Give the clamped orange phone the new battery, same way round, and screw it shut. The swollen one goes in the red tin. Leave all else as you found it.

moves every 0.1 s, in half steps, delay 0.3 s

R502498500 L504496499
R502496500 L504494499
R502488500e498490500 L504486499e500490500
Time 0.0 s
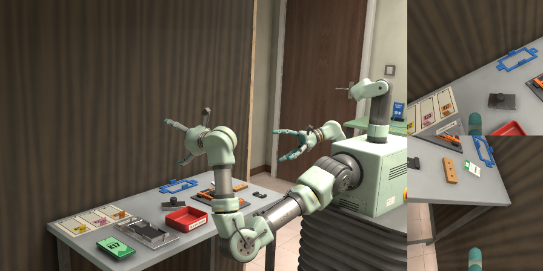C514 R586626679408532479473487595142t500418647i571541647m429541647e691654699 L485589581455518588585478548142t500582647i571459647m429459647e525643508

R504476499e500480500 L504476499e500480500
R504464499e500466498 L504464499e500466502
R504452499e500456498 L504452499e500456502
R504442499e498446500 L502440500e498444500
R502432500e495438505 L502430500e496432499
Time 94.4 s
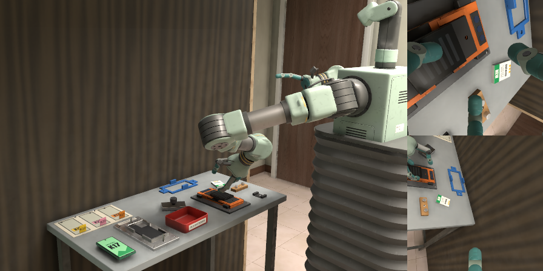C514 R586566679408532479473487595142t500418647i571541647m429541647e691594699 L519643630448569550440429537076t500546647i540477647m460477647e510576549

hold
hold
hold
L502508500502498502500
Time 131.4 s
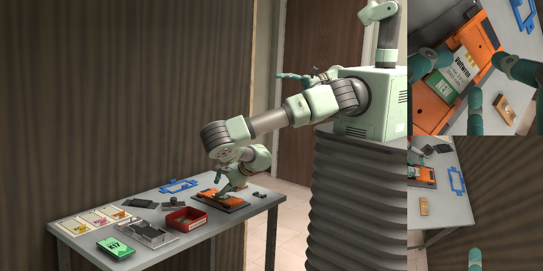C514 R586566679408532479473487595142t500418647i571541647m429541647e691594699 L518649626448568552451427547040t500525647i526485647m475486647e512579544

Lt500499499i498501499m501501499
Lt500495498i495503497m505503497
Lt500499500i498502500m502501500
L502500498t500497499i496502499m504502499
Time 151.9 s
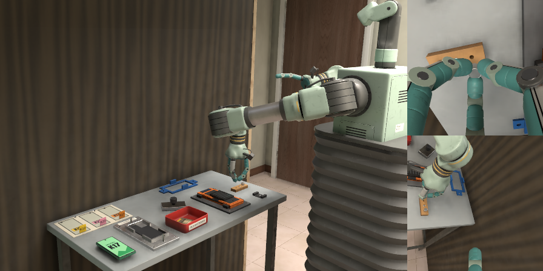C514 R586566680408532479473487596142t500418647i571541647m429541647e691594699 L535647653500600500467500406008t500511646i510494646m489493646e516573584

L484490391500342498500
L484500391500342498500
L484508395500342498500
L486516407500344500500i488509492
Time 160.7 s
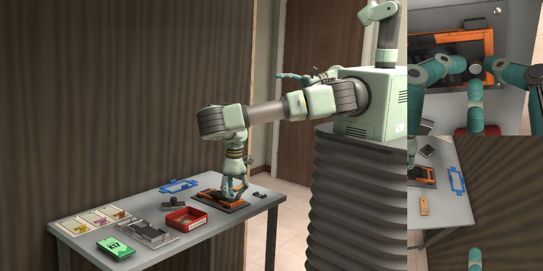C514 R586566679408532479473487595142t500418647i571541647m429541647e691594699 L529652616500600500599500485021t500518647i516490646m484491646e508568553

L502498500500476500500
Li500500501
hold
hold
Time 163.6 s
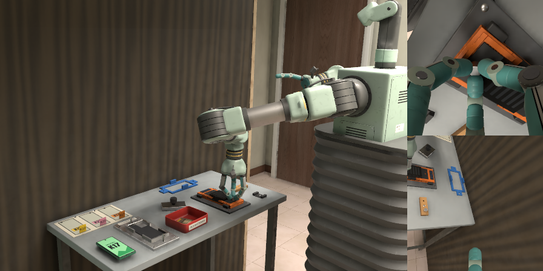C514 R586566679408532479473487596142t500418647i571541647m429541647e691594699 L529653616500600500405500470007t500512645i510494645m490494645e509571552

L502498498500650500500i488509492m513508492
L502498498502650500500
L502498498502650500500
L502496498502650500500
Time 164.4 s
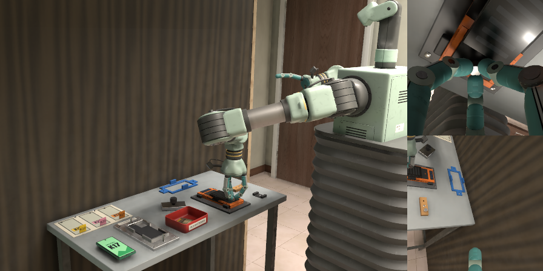C514 R586566679408532479473487595142t500418647i571541647m429541647e691594699 L529653616500600500487500599007t500512646i510495645m490495645e509573551

L502494500t500501500i501500500m499500500
L502492500t500502500i502499500m498499500
L502490498500500500500t500503500i502499500m497498500
L502490498500456500500
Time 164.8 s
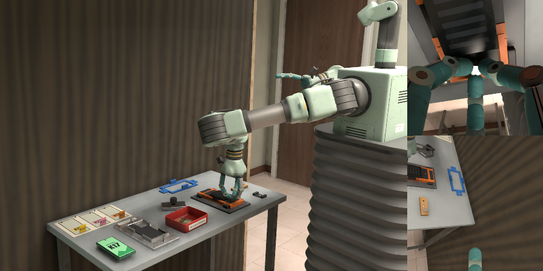C514 R586566679408532479473487596142t500418647i571541647m429541647e691594699 L529653616500600500552500586008t500513646i511495646m490494645e510573551

L502492498500410500500i502499500
L502496498500374500500t500502501i502498501m498499501e497488507
L502498500500358500500i502498501m498499501
L502498500500352500500i502498501m498499501
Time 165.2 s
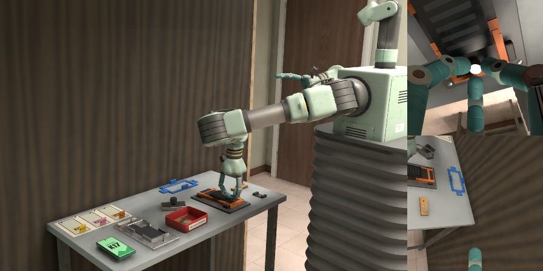C514 R586566679408532479473487595142t500418647i571541647m429541647e691594699 L529652615500600500551500586015t500516646i513493646m487493645e509573551

L502498500500350500500t500501500
L502496500500350500500m499499500
L502496498500350500500
L502496498500350500500
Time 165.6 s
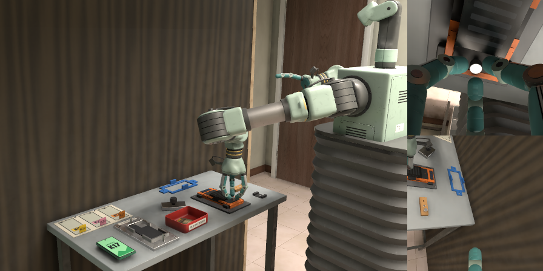C514 R586566679408532479473487595142t500418647i571541647m429541647e691594699 L529652616500600500487500599018t500518647i515491647m485492646e509571551

L502498498500350500500
L502498500500350500500
L502498500500350500500
L502498500500350500500
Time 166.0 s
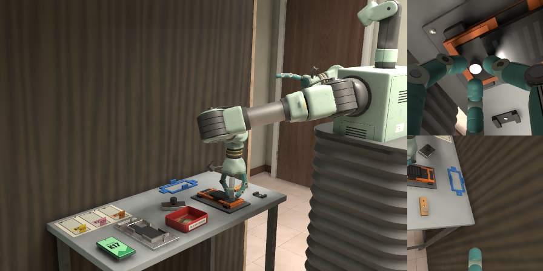C514 R586566679408532479473487596142t500418647i571541647m429541647e691594699 L529652615500600500413500549020t500518647i516491647m484491646e509570551

L502498500498350500500
L502498498498350500500
L502496498500350500500
L502496498500348500500
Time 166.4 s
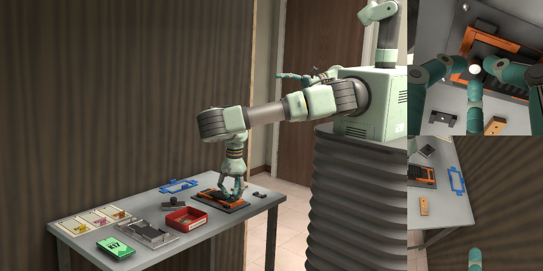C514 R586566679408532479473487596142t500418647i571541647m429541647e691594699 L529652616500600500405500470020t500518647i516491647m484491646e509570552

L502496500500348500500
L502498500500350500500
L502498500500350500500
L502498500500350500500
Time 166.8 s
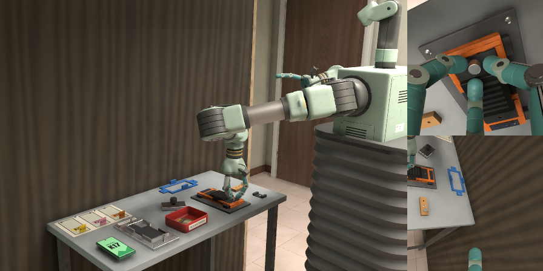C514 R586566679408532479473487596142t500418647i571541647m429541647e691594699 L529652615500600500458500409020t500518647i516491647m484491646e509569552

L502498498500350500500
L502498498500350500500
L502498498500350500500
L502498498500350500500
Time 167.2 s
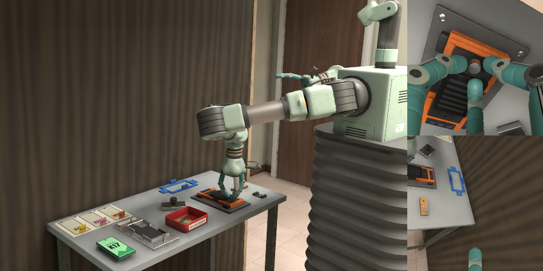C514 R586566679408532479473487595142t500418647i571541647m429541647e691594699 L529652616500600499538500407020t500518647i516491647m484491646e508568553

L502500500500350500500
L502500500500350500500
L502500500500356500500
L502498500500394500500
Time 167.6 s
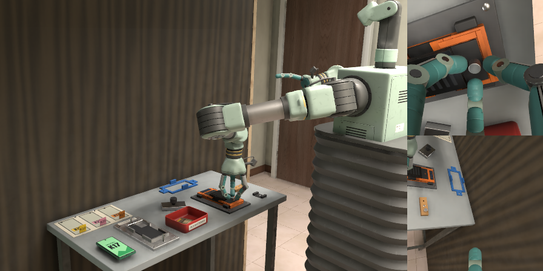C514 R586566679408532479473487595142t500418647i571541647m429541647e691594699 L529652615500600500589500455020t500518647i516491647m484491646e508568553

hold
hold
L502498498i501500500
hold
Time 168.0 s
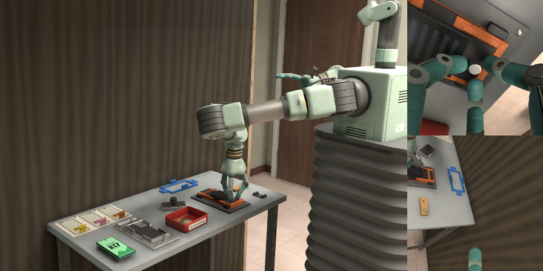C514 R586566679408532479473487596142t500418647i571541647m429541647e691594699 L529652616500600500594500535020t500518647i515491647m484491646e508568553

hold
L502500498t500495500i496502500m504502500
L502504500
Lt500495500i496502500
L502502500500506500500t500497500i497502500m504502500
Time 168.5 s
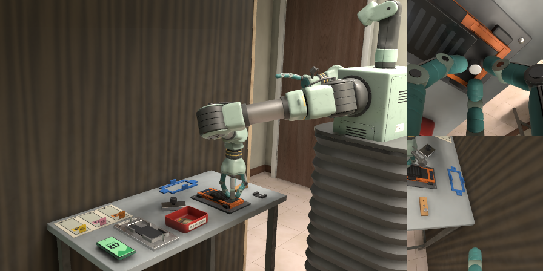C514 R586566679408532479473487595142t500418647i571541647m429541647e691594699 L529652616500600500592500540020t500518647i516491647m484491646e508568553

L502500498500544500500t500497498i496502498m504502498e499496506
L502498498500590502500t500492495i491506494m509505494
L502498498500626502500t500488493i485509490m514508490
L502498498500644502500i486509491m513508492
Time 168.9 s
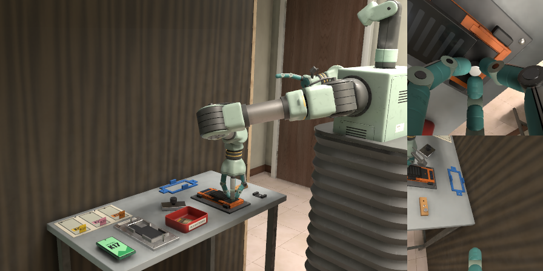C514 R586566679408532479473487595142t500418647i571541647m429541647e691594699 L529653616500600500592500539011t500513647i511493647m488493647e508568553

L502498498500648500500m512507493
L502498498500650500500
L502498498500650500500
L502496498500650500500
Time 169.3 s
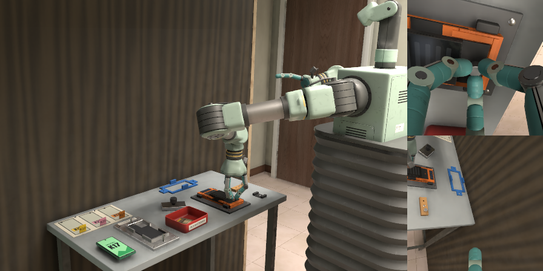C514 R586566679408532479473487596142t500418647i571541647m429541647e691594699 L529653616500600500597500475008t500512645i510494645m490494645e508568553

L502496498500650502500
L502498498500650502500
L502498498500650502500
L502498498500650500500
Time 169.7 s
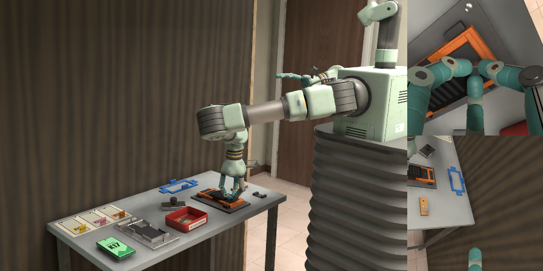C514 R586566679408532479473487596142t500418647i571541647m429541647e691594699 L529653616500600500556500417008t500512645i510494645m490494645e508569553

L502496498500650500500
L502496498500650500500
L502496498500650502500
L502498498500652502500
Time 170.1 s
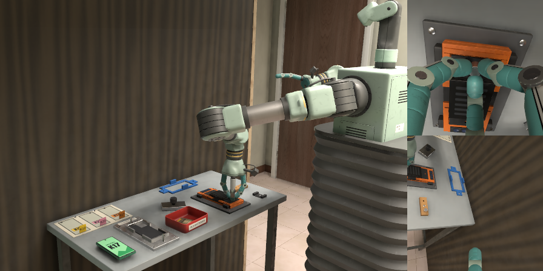C514 R586566679408532479473487596142t500418647i571541647m429541647e691594699 L529653616499600500477500403008t500512645i510494645m489494645e509570553

L502498498500652502500
L502496498500650502500i488510492
L502496498500650502500
L502496498500650500500e501500504
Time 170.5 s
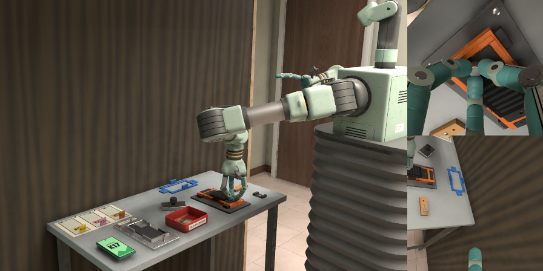C514 R586566679408532479473487596142t500418647i571541647m429541647e691594699 L529653616500600500408500460008t500512645i510493645m489494645e509571552

L502498498500650500500
L500496498500650500500
L502498498500650502500
L502496498500650502500
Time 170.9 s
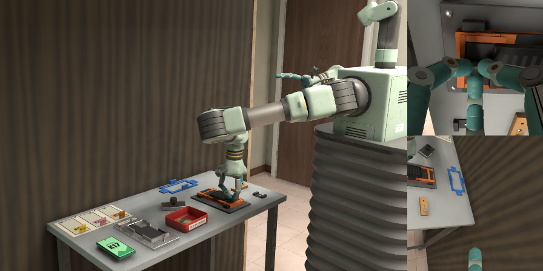C514 R586566679408532479473487596142t500418647i571541647m429541647e691594699 L529653616500600501408500540008t500512645i510494645m489494645e509571552

L502496498500650502500
L502496498500650500500
L502498498500652500500
L502496498500644500500t500492496i491507494m509505495
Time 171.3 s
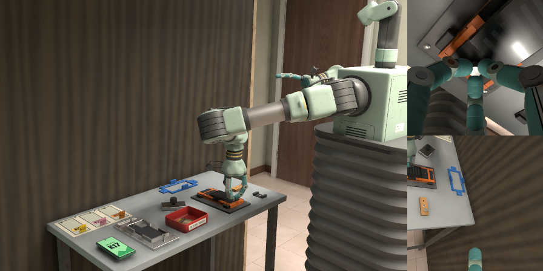C514 R586566679408532479473487595142t500418647i571541647m429541647e691594699 L529653616500600500458500591008t500512645i510494645m489494645e509571551

L502494500500606500500t500497498i497502498m503502498
Lt500501500i500499500m499500500
L502492500t500502500i501499500m498499500
L502490498500500500500t500502500i502499500m497498500
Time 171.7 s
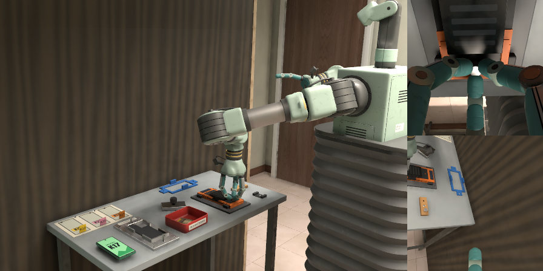C514 R586566679408532479473487596142t500418647i571541647m429541647e691594699 L529653616500600500537500593008t500513646i510494645m490494645e509572551

L502490498500456500500
L502494498500410500500t500501500i502499500
L502496500500374500500t500502501i502499501m498499501
L502498500500358500500i502499501e497490507
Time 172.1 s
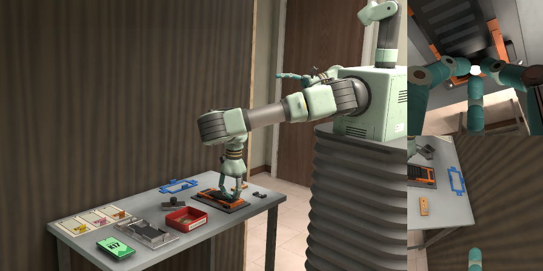C514 R586566679408532479473487595142t500418647i571541647m429541647e691594699 L529652616500600500559500581013t500515646i512493646m487493645e509572551

L502496500500352500500t500502501i502499501m498499501
L502496500500350500500i502499500
L502496498500350500500t500501500
L502498498500350500500t500501500
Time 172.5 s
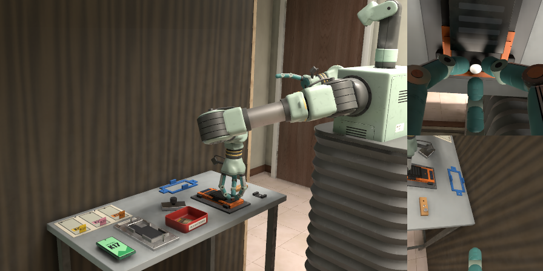C514 R586566679408532479473487595142t500418647i571541647m429541647e691594699 L529652616500600500508500600017t500517646i514492646m485492646e509571551

L502498498500350500500
L502498500500350500500
L502498500500350500500
L502498500500350500500
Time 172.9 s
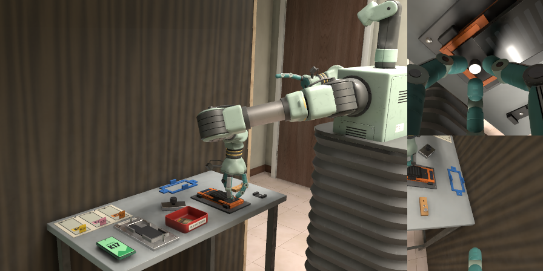C514 R586566679408532479473487596142t500418647i571541647m429541647e691594699 L529652616500600501432500573020t500518647i516491646m484491646e509570552

L502496500500350500500
L502496500500350500500
L502496498500348500500
L502498498500348500500
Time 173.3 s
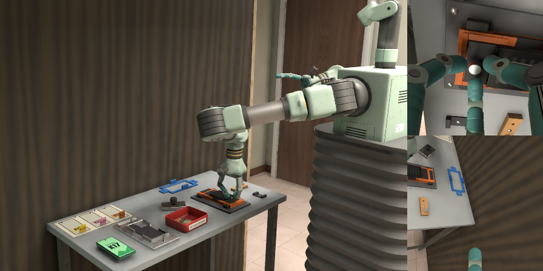C514 R586566679408532479473487595142t500418647i571541647m429541647e691594699 L529652616500600500400500500020t500518647i516491646m484491646e509569552

L502498498500350500500
L502500500502350500500
L502500500502350500500
L502500500502350498500
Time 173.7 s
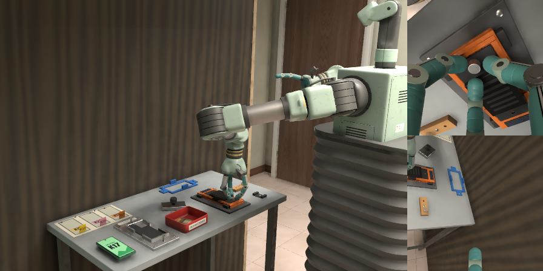C514 R586566679408532479473487595142t500418647i571541647m429541647e691594699 L528652616499600500440499420020t500518647i516491646m484491646e509569553

L502500498500350498500
L502500498500356498500
L502500498500394500500
hold
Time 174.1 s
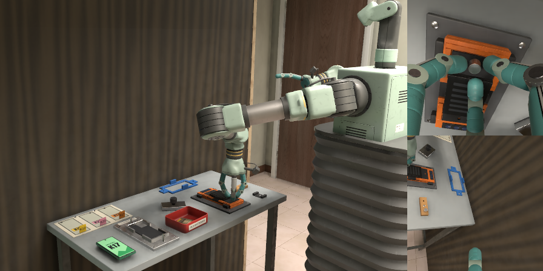C514 R586566679408532479473487595142t500418647i571541647m429541647e691594699 L529652616499600500518500402020t500518647i516491646m484491646e508568553

L502498500500476500500
hold
hold
hold
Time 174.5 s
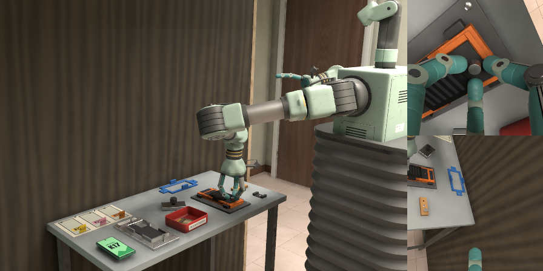C514 R586566679408532479473487596142t500418647i571541647m429541647e691594699 L528653616500600500567500426020t500518647i516491646m484491646e508568553

Lt500495500i496502500m504502500
L502500500
Lt500495500
L502500498500508500500t500496500i496502500m504502500
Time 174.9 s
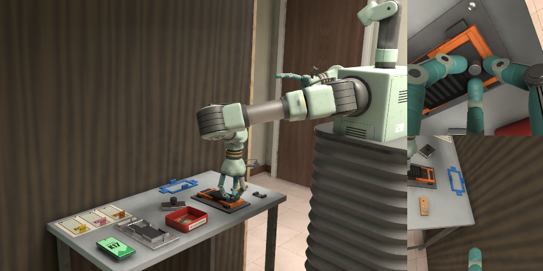C514 R586566679408532479473487595142t500418647i571541647m429541647e691594699 L529653616500600500568500427019t500517647i515491646m485492646e508568553

L502498498500546500500t500495497i495503497m505503497
L502498498500590502500t500488493i486508491m514508491
L502498500500626502500t500481488i478513483m522513483e501502504
L502498500500642502500i478514484m522512484
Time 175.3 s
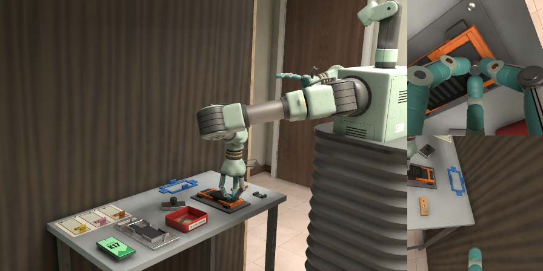C514 R586566679408532479473487595142t500418647i571541647m429541647e691594699 L529653616500600500567500426011t500513647i512493647m488493647e508568553

L502498500500648500500
L502502498500650500500t500488493i483510488m518509488
L501502496500650500500t500487493i482511487m518510487
L501502496500650500500t500486492i481511486m519510486
